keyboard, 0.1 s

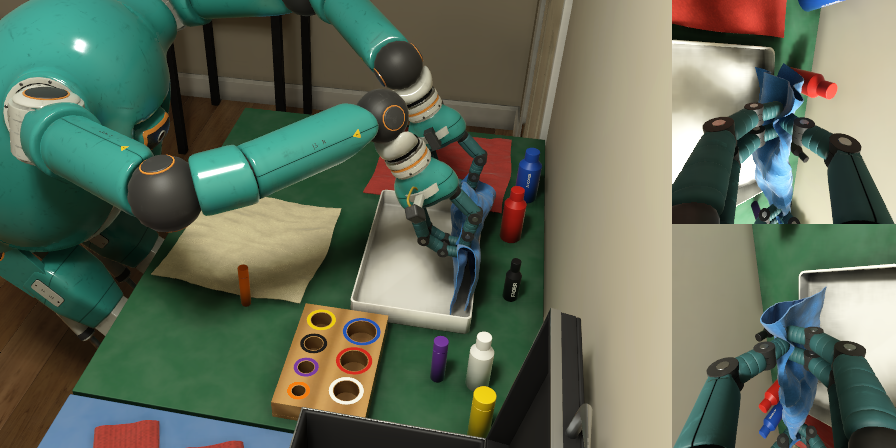R 183 727 885, 53 84 -11, -82 54 18, 0, tips 0 -3 141, 12 8 144, -12 8 144. L 214 735 1045, 52 85 -12, 83 -53 -17, 0, tips 0 4 142, 12 -9 145, -12 -7 144. Base. Camera 847, 0 62 79, 100 0 0

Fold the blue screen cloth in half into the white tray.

R> a2 f2 w1 L> a2 f2 w1
